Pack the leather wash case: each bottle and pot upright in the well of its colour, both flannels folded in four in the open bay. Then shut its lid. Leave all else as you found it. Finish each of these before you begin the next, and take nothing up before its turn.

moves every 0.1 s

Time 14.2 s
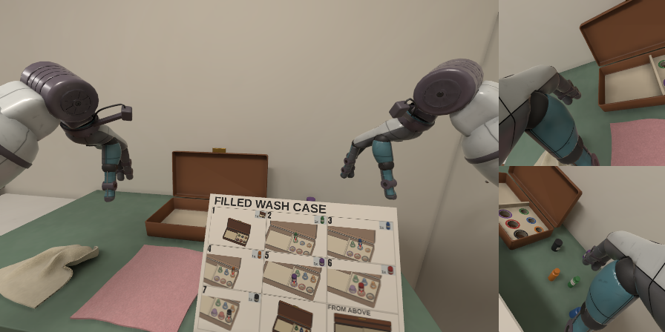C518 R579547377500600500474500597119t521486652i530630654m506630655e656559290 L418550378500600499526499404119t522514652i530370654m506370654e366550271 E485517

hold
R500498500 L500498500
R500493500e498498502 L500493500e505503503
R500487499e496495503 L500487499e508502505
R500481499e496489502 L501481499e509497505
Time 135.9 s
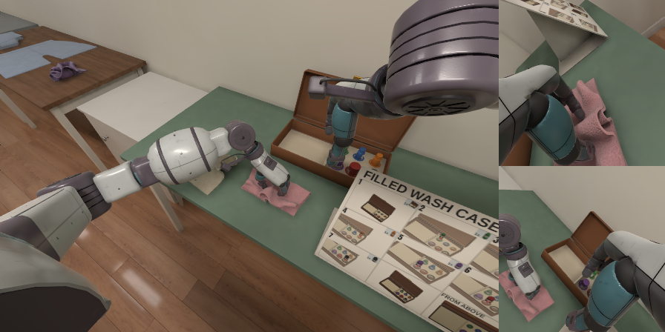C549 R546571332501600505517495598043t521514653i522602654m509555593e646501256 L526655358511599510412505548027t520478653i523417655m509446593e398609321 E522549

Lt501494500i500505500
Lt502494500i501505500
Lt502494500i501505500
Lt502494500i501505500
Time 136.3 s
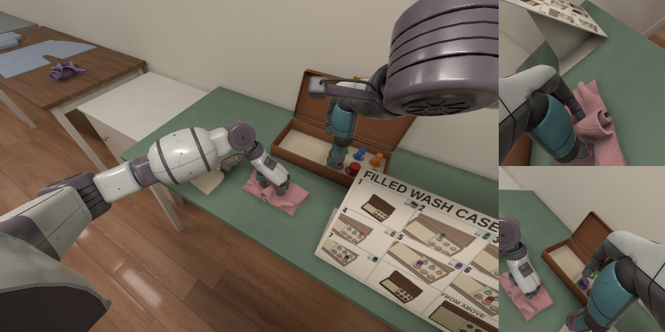C549 R546571332501600505517495598043t521514653i522602654m509555593e646501256 L526655358511599510412505548020t520474653i524422655m509446593e398609321 E522549

Lt502494500i501505500
Lt502493500i501506500
Lt502493500i501506500
Lt501497500i500507500
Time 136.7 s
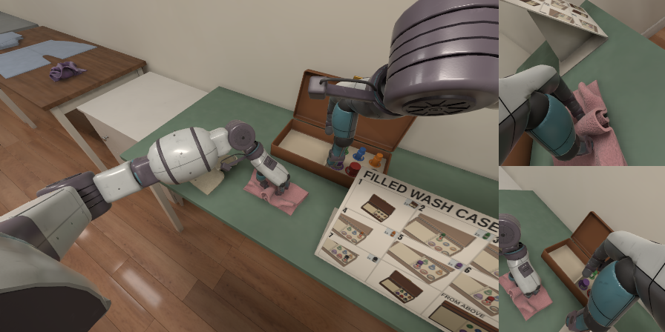C549 R546571332501600505517495598043t521514653i522602654m509555593e646501256 L526655358511599510412505548013t520470654i524427656m509446593e398609321 E522549

Li500508500
L500504500i501509499
Li502509498
Lt502488498i502511497m500500498
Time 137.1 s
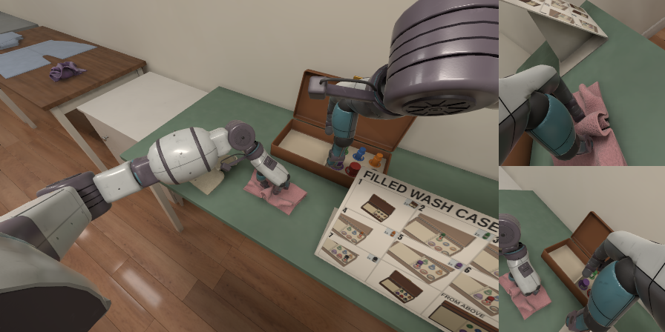C549 R546571332501600505517495598043t521514653i522602654m509555593e646501256 L526655358511599510412505548009t520470654i525434656m509446593e398609321 E522549

Lt503480496i503517494m500501496
Lt504473493i504523490
Lt504475493i504523490m500500496
Lt504475493i504523490m500500496
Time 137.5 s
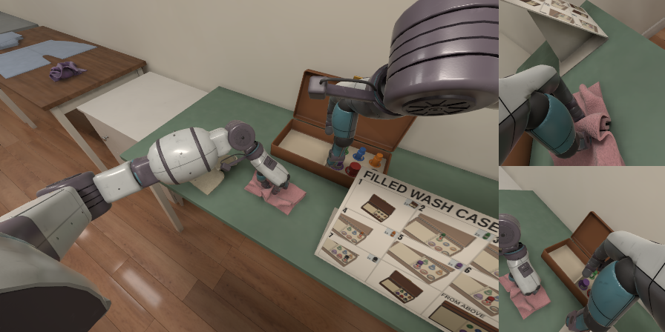C549 R546571332501600505517495598043t521514653i522602654m509555593e646501256 L526655358511599510412505548001t520464653i525438654m509447589e398609321 E522549

L500503500m500500496
Lm500500496
Lt504475493m500500496
L500499500500500500500m500500496
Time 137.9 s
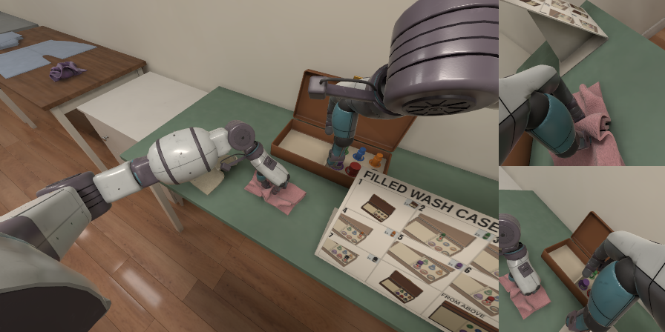C549 R546571332501600505517495598043t521514653i522602654m509555593e646501256 L526655358511599510412505548001t520463653i525438654m509446584e398609321 E522549

L500490500i505524489m500500497
L501479500499500500500m500499497
L500463500
L500451500t504476493m500498499
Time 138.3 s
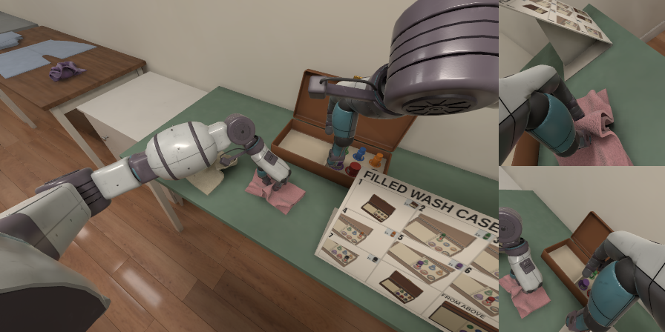C549 R546571332501600505517495598043t521514653i522602654m509555593e646500255 L526649357511599510412505547000t520462653i525437655m509446580e398606323 E522549

L500444501
L502443501
L507444508
L515448516
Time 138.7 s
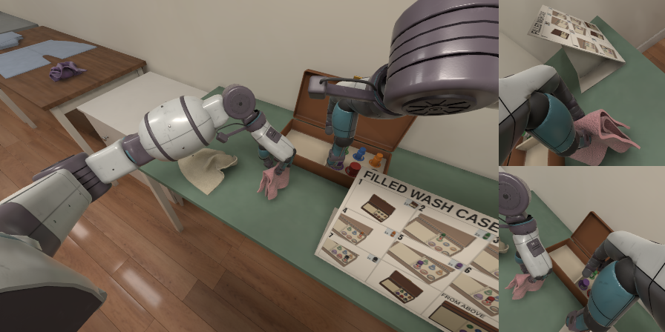C549 R546571332501600505517495598043t521514653i522602654m509555593e647500255 L527624359511599510412505547001t520462653i525437655m509444579e400599330 E522549

L525460526499501500500m500500499
L532472534500502500500
L537484540500502500500i505525489
L539490542500502500500
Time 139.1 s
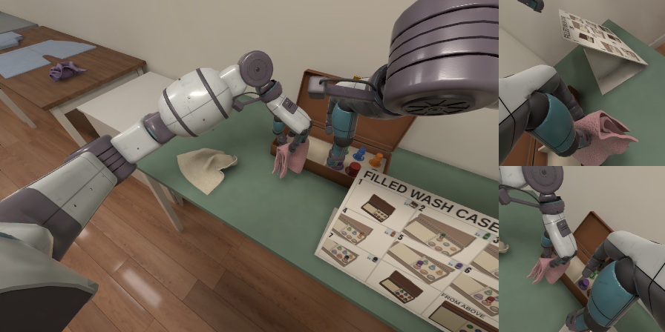C549 R546571332501600505517495598043t521514653i522602654m509555593e646500255 L538611371512599509413506549001t520462653i525436655m509444578e416595339 E522549

L540494543
L540493543501501500500e551484520
L540493543501501500500e551480518
L540494542501502500500
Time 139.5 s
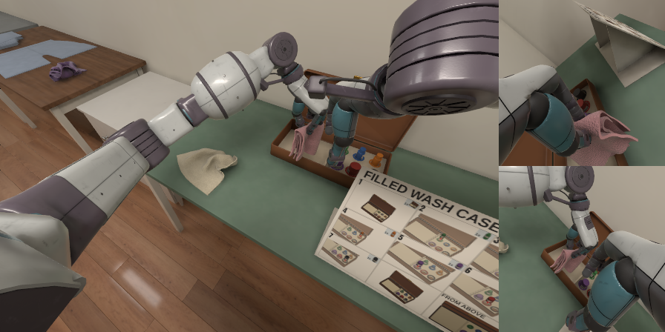C549 R546571332501600505517495598043t521514653i522602654m509555593e646500255 L555608388511599507414506551001t520462653i525436655m509444578e437589347 E522549

L539494542
L537495539502501500500
L530496532
L522497523502501500500
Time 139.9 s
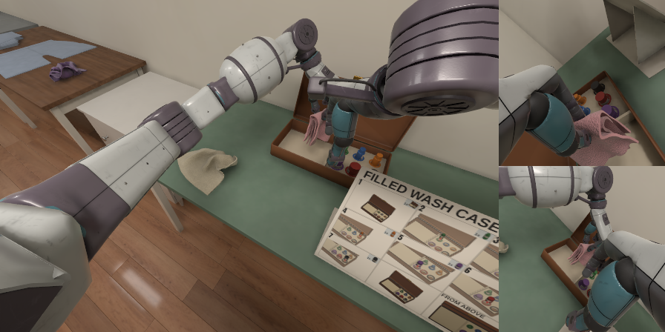C549 R546571332501600505517495598043t521514653i522602654m509555593e646500255 L569606404512599507415506553001t520462653i525436655m509444578e458580351 E522549

L510499513
L503500505
hold
hold
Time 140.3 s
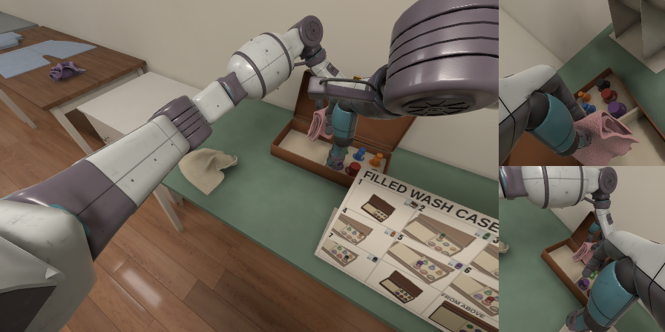C549 R546571332501600505517495598043t521514653i522602654m509555593e646501255 L572606407512599508416505553001t520462653i525436655m509444578e463578352 E522549

hold
hold
hold
hold
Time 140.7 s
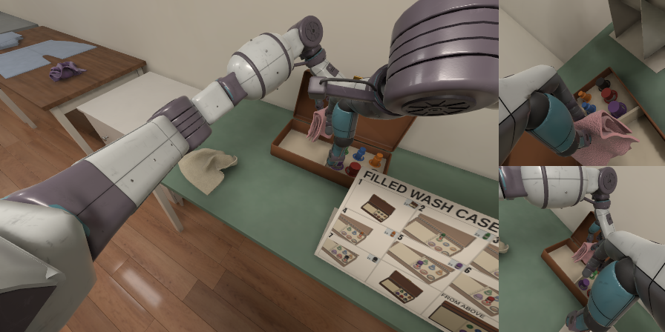C549 R546571332501600505517495598043t521514653i522602654m509555593e646501255 L572606407512599509416505553001t520462653i525436655m509444578e463578352 E522549

hold
hold
hold
hold
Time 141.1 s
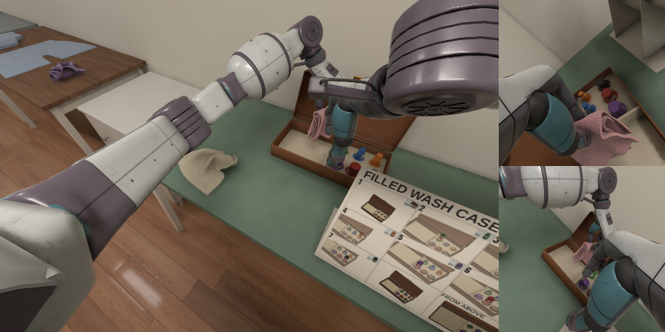C549 R546571332501600505517495598043t521514653i522602654m509555593e646501255 L572606407512599509416505553001t520462653i525436655m509444578e463578352 E522549

L501511500
L502523500
L503535499500501500500
L503539499
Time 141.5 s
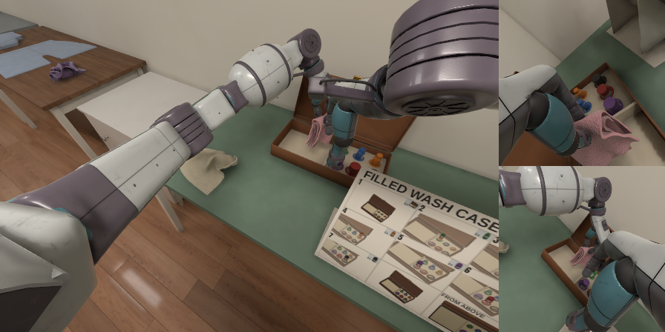C549 R546571332501600505517495598043t521514653i522602654m509555593e646501255 L573616407512599508416505554001t520462653i525436655m509444578e464581350 E522549

L498540502500501499500e499514495
L491538506499501499500
L483532512499500498500
L478528514499500498500
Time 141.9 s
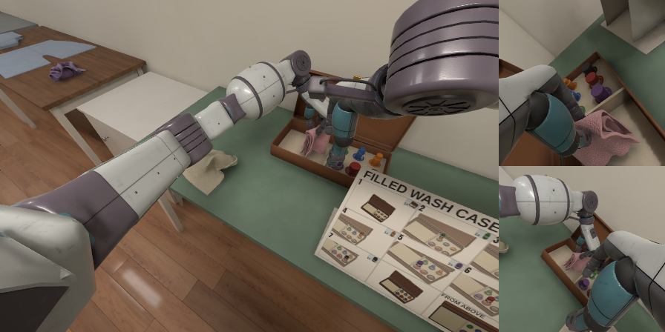C549 R546571332501600505517495598043t521514653i522602654m509555593e646501255 L569630410514599507416508554001t520462653i525436655m509444578e463586348 E522549

L476525515499500497500
L478524513498500497500
L481525512498500497500
L483524511498500497500
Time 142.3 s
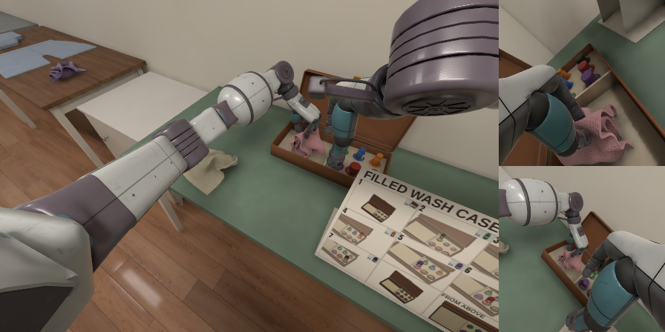C549 R546571332501600505517495598043t521514653i522602654m509555593e646501255 L561640415518598504417513554001t520461653i525436655m509444578e460590347 E522549

L485523510498500496500
L486519509497500496500
L487517508498500496500
L489516507498500497500
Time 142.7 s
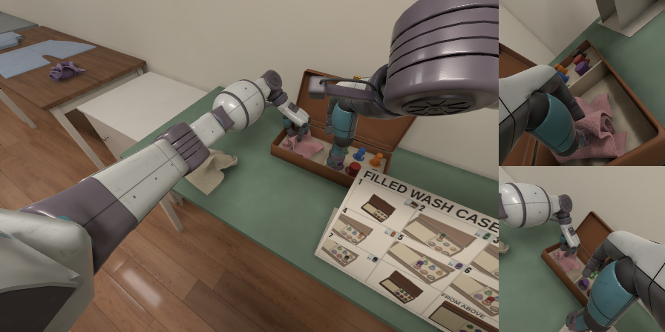C549 R546571332501600505517495598043t521514653i522602654m509555593e646501255 L555648418524597501418520554001t520461653i525436655m509444578e460592346 E522549

L493511504499500498500
hold
hold
hold
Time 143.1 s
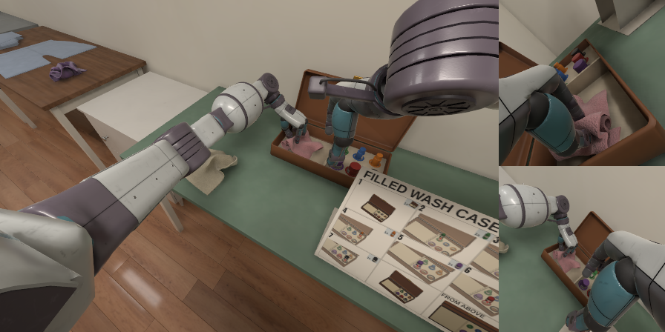C549 R546571332501600505517495598043t521514653i522602654m509555593e646501255 L554649419525597500418521554001t520461653i525436655m509444578e461592346 E522549

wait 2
Lt503481494i503519492m500500502
Lt502495498i500499498m500501507
Lt502508500i498482500m500503510
Lt502512501i497475501m500500508
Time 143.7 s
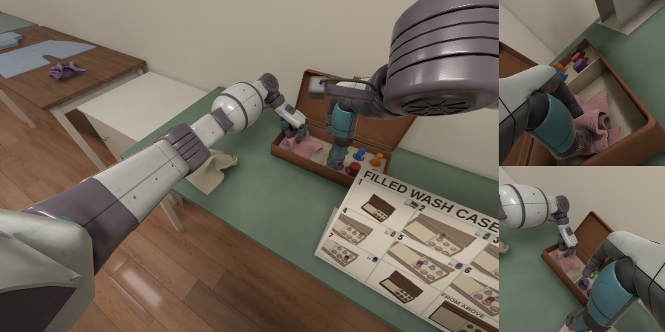C549 R546571332501600505517495598043t521514653i522602654m509555593e646501255 L554649419525597500418521553004t520462652i524429655m509446585e461592346 E522549

Lt502513501i498479499m500500504
Lt500507500i499491499m500500503
Lt500501500i500500499m499500503
Lm499500504
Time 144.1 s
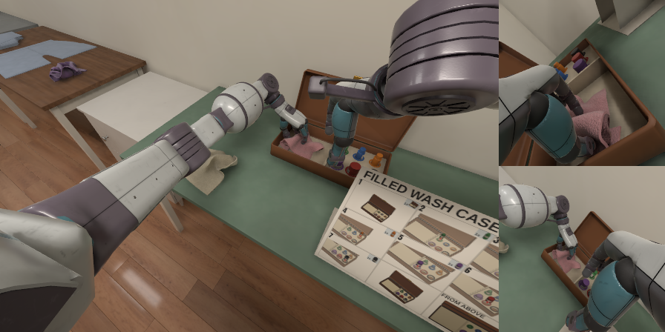C549 R546571332501600505517495598043t521514653i522602654m509555593e646501255 L554649419525597500418521553025t522473653i522410654m509446590e461592346 E522549

Lt500495500i500501500m500500502
Lt500491499i500505499m500500499
Lt501487497i501510498m500501496
Lt501489498
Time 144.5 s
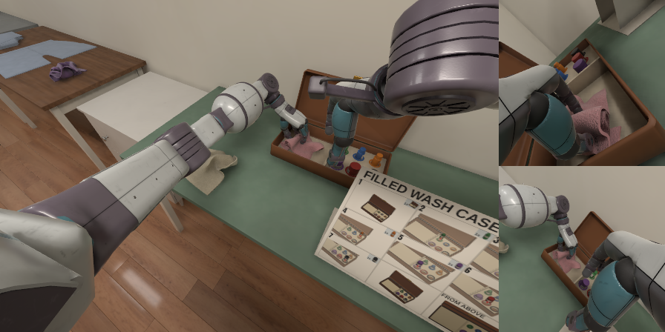C549 R546571332501600505517495598043t521514653i522602654m509555593e646501255 L554649419525597500418521554013t522464652i523416654m508446590e461592346 E522549

Lt499508501i499496501m500499502
Li499493502m500500503
Lm500499503
hold
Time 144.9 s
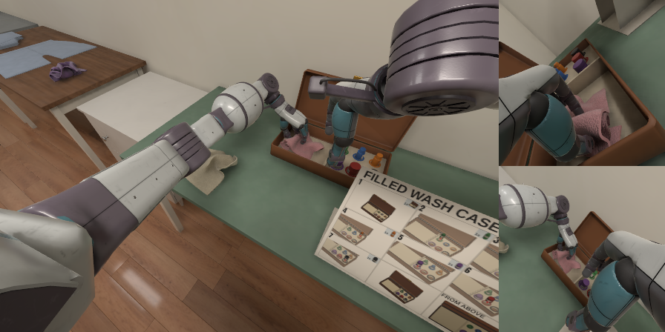C549 R546571332501600505517495598043t521514653i522602654m509555593e646501255 L554649419525597500418521554020t521470653i522413655m508447592e461592346 E522549

Lm500499501
Lt501498500i500501500
Lt501495500i501504500
Li500505500
Lt500496500i500505500
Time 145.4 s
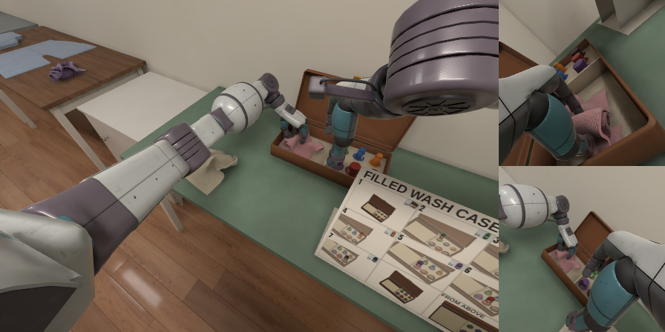C549 R546571332501600505517495598043t521514653i522602654m509555593e646501255 L554649419525597500418521554018t521469653i523415655m509446593e461592346 E522549

Lt500497500i500505500
Lt500497500i501505500
Lt500497500i501505500
Lt500496500i501505500
